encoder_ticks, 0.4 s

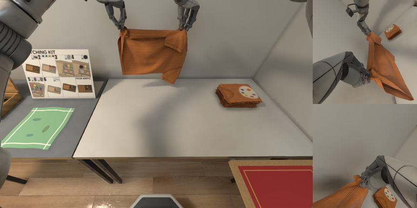R joints 125 33 -121 51 -85 71 -87, 827 -132 394, 30 0 -95, 61 -77 19, 0, tips 17 41 135, 26 57 136, 6 57 136, -11 52 131. L joints 93 48 -53 63 100 -70 -36, 828 179 397, 30 -1 -95, -37 92 -13, 0, tips 17 -42 135, 25 -56 136, 6 -49 134, -11 -51 131. Torso joints 640. Base. Head 0 46. Camera 138 1 559, 69 0 -72, 0 -100 0
3470,2422,675,2628,1083,2860,1054,0,17,41,135,26,57,136,6,57,136,-11,52,131,3101,2594,1447,2769,3187,1253,1643,0,17,-42,135,25,-56,136,6,-49,134,-11,-51,131,640,0,0,2048,2049,2573

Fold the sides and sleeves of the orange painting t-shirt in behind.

3410,2375,662,2549,1066,2808,1062,0,19,62,128,23,45,131,6,53,133,-11,52,132,3089,2541,1429,2671,3184,1300,1547,0,19,-61,128,22,-44,132,6,-47,133,-11,-51,131,641,0,0,2048,2049,2572
